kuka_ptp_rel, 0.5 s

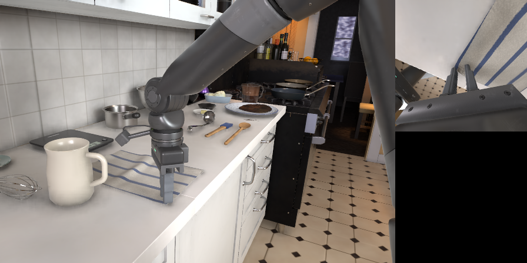R joints 14 23 39 111 -17 53 -56, 524 155 931, -3 0 -100, 100 0 -3, 19. Camera -28 284 1257, 90 -32 -30, -32 -95 4

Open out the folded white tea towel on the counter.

PTP_REL {A1 -0.01, A2 0.18, A3 -0.04, A4 -0.64, A5 0.00, A6 0.48, A7 -0.18}
GRIP(19.4)
